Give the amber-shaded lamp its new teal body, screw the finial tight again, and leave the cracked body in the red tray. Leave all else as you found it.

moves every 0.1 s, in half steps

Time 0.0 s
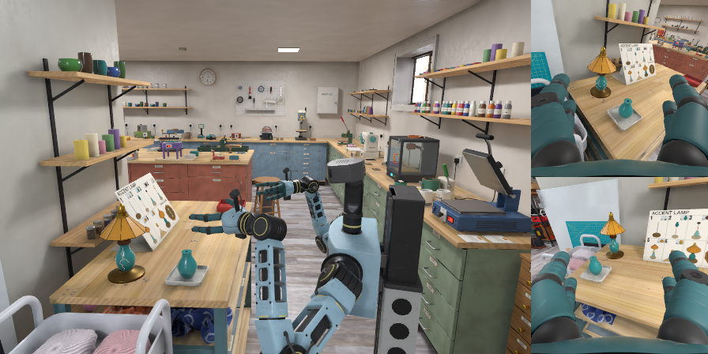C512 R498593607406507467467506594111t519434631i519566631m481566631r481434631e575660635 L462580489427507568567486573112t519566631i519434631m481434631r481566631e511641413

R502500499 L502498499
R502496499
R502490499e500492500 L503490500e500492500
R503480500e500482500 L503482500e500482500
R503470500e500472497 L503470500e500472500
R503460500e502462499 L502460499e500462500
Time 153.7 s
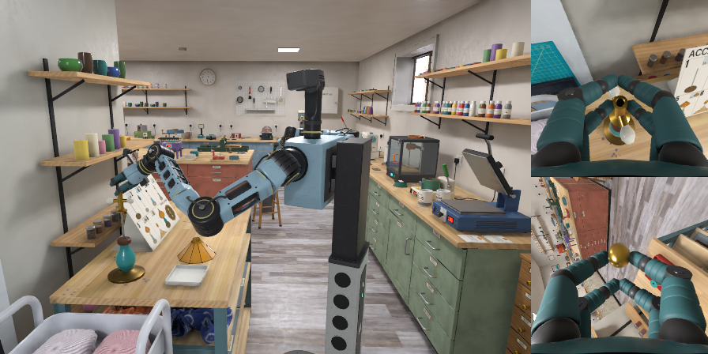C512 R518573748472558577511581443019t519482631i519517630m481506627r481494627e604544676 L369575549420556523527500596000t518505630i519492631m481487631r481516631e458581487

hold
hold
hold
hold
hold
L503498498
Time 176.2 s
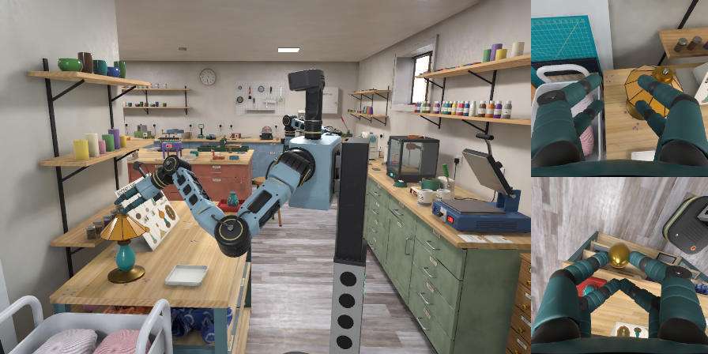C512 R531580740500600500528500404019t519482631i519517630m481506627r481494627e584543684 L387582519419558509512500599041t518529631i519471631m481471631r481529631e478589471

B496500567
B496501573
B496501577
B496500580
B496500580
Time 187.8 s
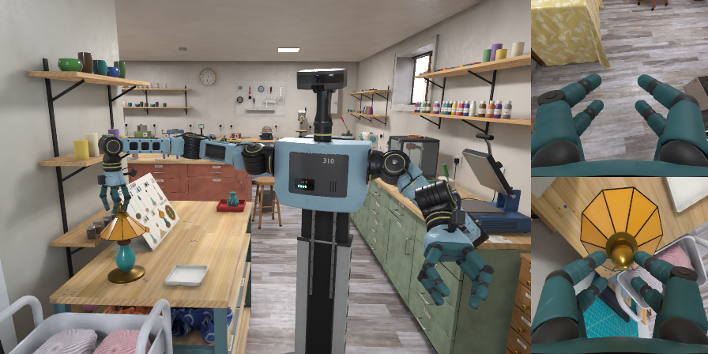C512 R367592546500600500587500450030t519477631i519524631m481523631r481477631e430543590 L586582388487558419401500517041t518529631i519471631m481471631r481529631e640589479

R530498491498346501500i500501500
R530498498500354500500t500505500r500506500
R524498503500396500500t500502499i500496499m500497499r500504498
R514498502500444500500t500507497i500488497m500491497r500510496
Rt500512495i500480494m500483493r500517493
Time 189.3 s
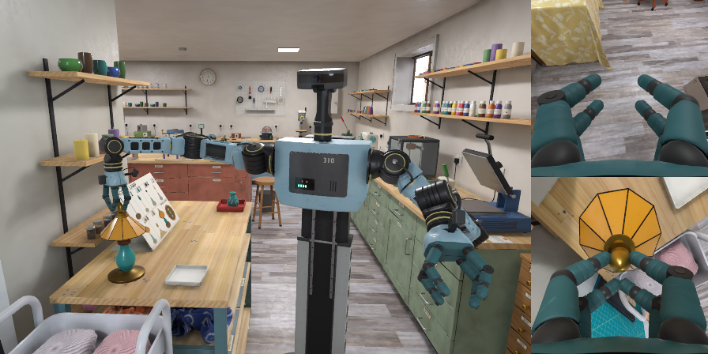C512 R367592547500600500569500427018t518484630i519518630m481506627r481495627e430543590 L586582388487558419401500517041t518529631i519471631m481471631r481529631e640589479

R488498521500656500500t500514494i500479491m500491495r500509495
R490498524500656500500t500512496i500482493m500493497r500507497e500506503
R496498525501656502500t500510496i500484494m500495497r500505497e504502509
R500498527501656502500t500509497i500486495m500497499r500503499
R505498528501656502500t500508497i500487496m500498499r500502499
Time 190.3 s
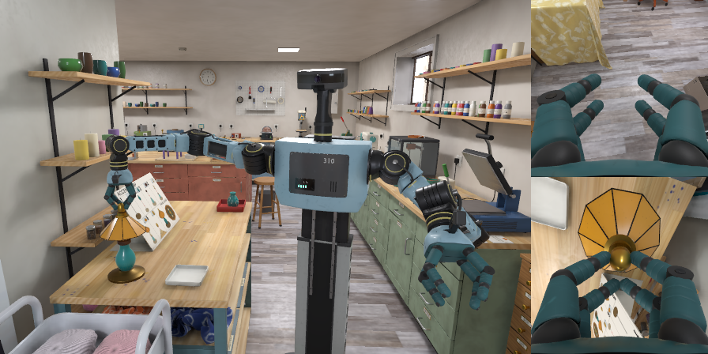C512 R370592554500600500401500489019t519483631i519519630m481508627r481494627e434540596 L586582388487558419401500517041t518529631i519471631m481471631r481529631e640589479

R525498507500656500500t500509497i500485495m500496499r500504499
R526500502499656498500t500510497i500484494m500495498r500505498e509496513
R524500496499656498500m500494498
R520500491499656498500i500485495m500496498r500504498
R517500486502658499500t499509497i500487496m500497499r500503499
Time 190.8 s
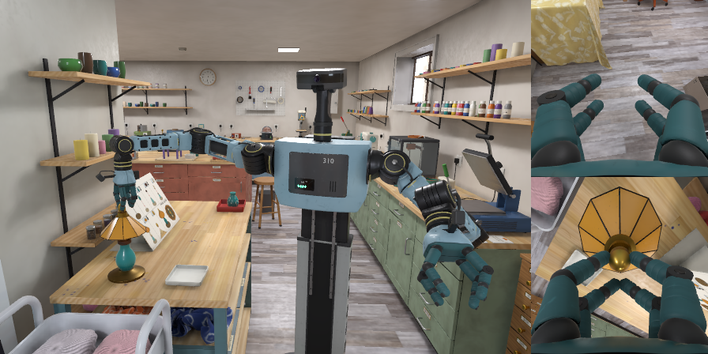C512 R374592552500600499446500584019t519483631i519518630m481507627r481494627e436539599 L585582388487558419401500517041t518529631i519471631m481471631r481529631e640589479

R513500484502658499500i500488496m500498499r500502499
R509500481502656499500t499508498i500489497m500499500r500501500
R508500490500602500500t500504499i500495499
R508500504500508500500t501500500i500501500m500499500r500501500
R507498517500422500500t500499500i500503500m500502500r500498500
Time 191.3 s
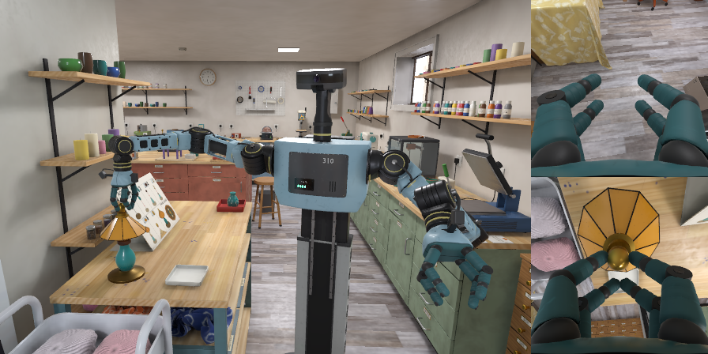C512 R374592549499600500510500600022t519480632i519518630m481508628r481493628e435538598 L585582388487558419401500517041t518529631i519471631m481471631r481529631e640589479

R504498524500372500500t500497500i500505500m500504500r500496500
R498498526500352500500t500497499i500505500m500505500r500495500
R491500526500346500500t500498499i500501500e500510503
R485500520502346499500e495514496
R482500515500346500500i500499500m500506501r500493501e493514493
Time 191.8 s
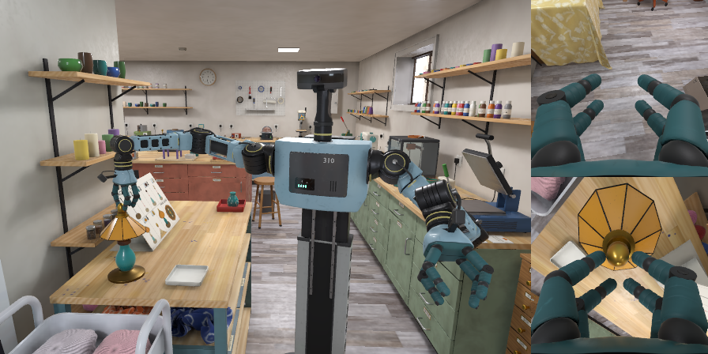C512 R373592554500600500418500557028t519477631i519522630m481513628r481488628e436539599 L586582388486558419401500517041t518529631i519471631m481471631r481529631e640589479

R478498511500346500500i500500501m500508502r500491502
R479498505500346500500i500501501m500508503r500491503
R478496501501346502500m500507502r500493502
R479498495501346502500t499500500i500501500
R480498489501346502500
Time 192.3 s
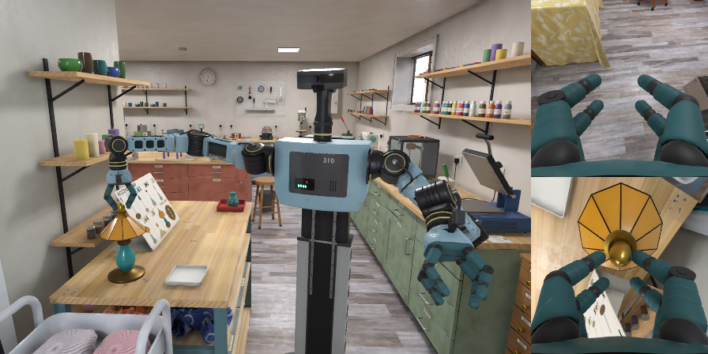C512 R368592554500600500412500452029t519477631i519522631m481522631r481478631e433541595 L586582388487558419401500517041t518529631i519471631m481471631r481529631e640589479

R484498484500346500500
R489500481500346500500
R493500480500346500500r500499500
R498498477498346501500
R506498477498346501500
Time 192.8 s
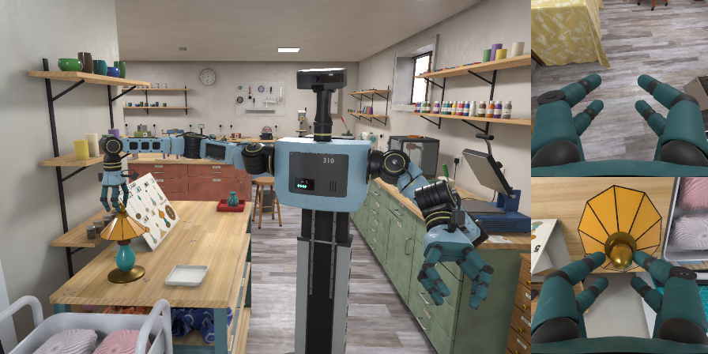C512 R366592550500600500505500400030t518477631i519523631m481523631r481477631e430543591 L585582388487558419401500517041t518529631i519471631m481471631r481529631e640589479

R511498478498346501500
R515498480500346500500
R517498483500348500500
R521498485500348500500e505504507
R525498490498346501500t500504500i500495500m500496500r500504500e506502513
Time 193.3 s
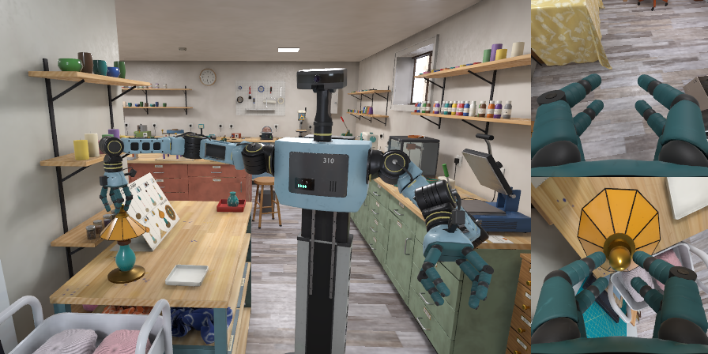C512 R368593546500600500592500460030t518477631i519523631m481522631r481477631e430543590 L586582388487558419401500517041t518529631i519471631m481471631r481529631e640589479

R527496496498346501500e510498518
R524498503500372500500t500504500e509498516
R517498503500420500500t500504500i500496500m500496500r500504500
Rt500507498i500488496m500489497r500511497
Rt500516493i500476489m500477490r500522490
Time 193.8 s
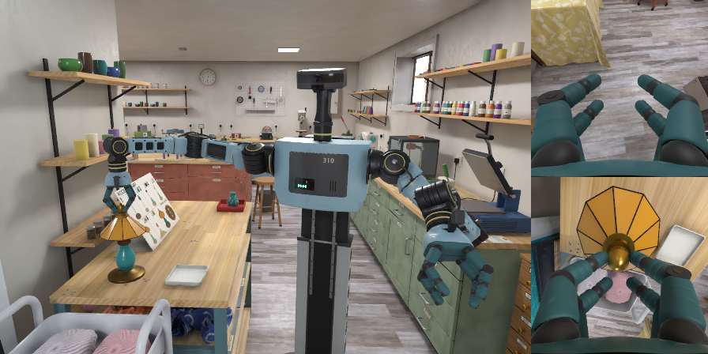C512 R372592546500600500596500527021t518480631i519518631m481514630r481486630e431543593 L585582388487558419401500517041t518529631i519471631m481471631r481529631e640589479

R503498500t500523489i500468482m500470483r500530483
Rt500522490m500477486r500523486
R503496500500508500500t500523490i500467482m500481489r500519489
R496496498500550500500t500517494i500474488m500489495r500512495
R487496499500598500500t500514495i500479491m500493497r500507497
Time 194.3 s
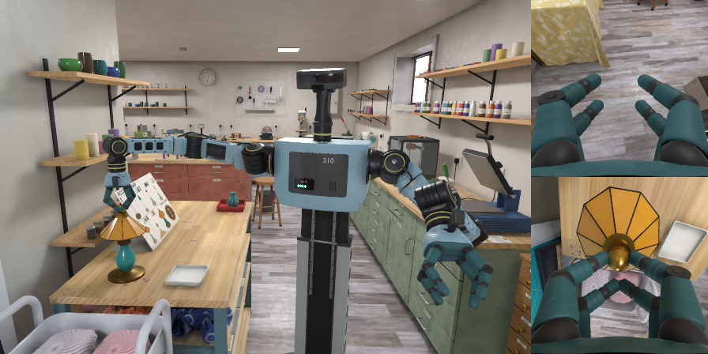C512 R371593546501600500599499513019t518482630i519517630m481505626r481494626e431543593 L585582388487558419401500517041t518529631i519471631m481471631r481529631e640589479

R482498503500634500500t500516494i500476489m500490495r500510495
R480498507501648502500t500518493i500473487m500487493r500513493
R479498512501652502500t500519493i500471486m500485492r500515492
R483498517501654502500t500520492i500469484m500484491r500516491
R486498522501654502500t500518493i500470485m500485492r500515492
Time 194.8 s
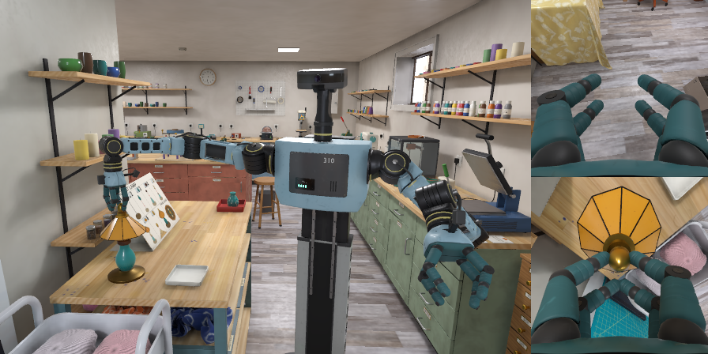C512 R367592547500600500559500420018t518483630i519518631m481505626r481495626e430543590 L586582388487558419401500517041t518529631i519471631m481471631r481529631e640589479

R490498524500654500500t500516493i500473486m500488493r500512493
R494498526500654500500t500514495i500475489m500490495r500510495
R498498528500654500500t500513495i500477490m500492496r500508496
R503498529501654502500i500478490m500493496e510496518
R510498528500654500500t500512496i500479491m500493497r500507497e508498519
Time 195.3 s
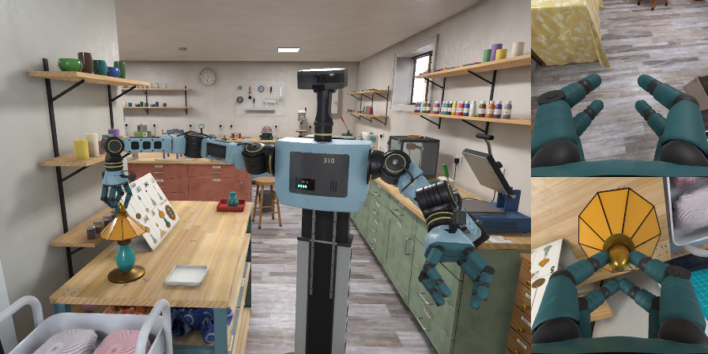C512 R366593551500600500454500411019t519482630i519518631m481506627r481494627e431542592 L586582388487558419401500517041t518529631i519471631m481471631r481529631e640589479

R516498526502654499500m500494497r500506497
R519498523500654500500t500511496i500480492r500505498
R523498518502654499500i500481492m500495498
R525498514500654500500t500510497i500482493m500496498r500504498
R527498508500654500500
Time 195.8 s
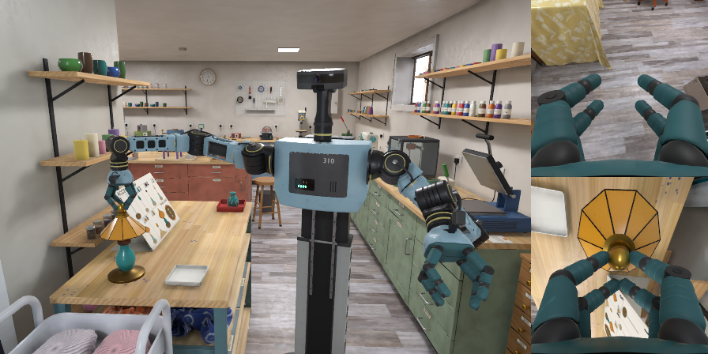C512 R370593554500600500400500502020t519482631i519518631m481506627r481494627e434540597 L586582388487558419401500517041t518529631i519471631m481471631r481529631e640589479

R527498503500654500500r500503498
R526498499499654498500i501483494m500497499r500503499
R524500493499654498500t499510497i501484494r500502499
R521500488499654498500i501484494m500498499
R518498485502654499500t499510497i501485494e497502495
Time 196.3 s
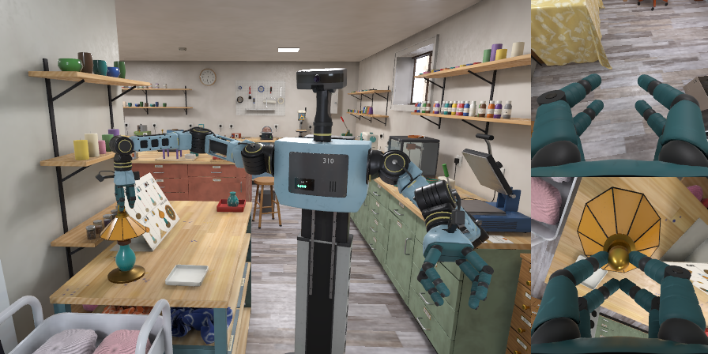C512 R374593552500600499457500590020t519481631i519517631m481506627r481493627e436538599 L585582388487558419401500517041t518529631i519471631m481471631r481529631e640589479

R512498482502654499500t500509497i501485494m500499499r500502499
R508498484502638499500t500507498i501489497r500501500
R508500497500556500500t500503499i500496499m500499500
R508498511500460500500t500499500i500502500m500501500r500499500
R506498523500388500500t500498500i500504500m500503500r500497500
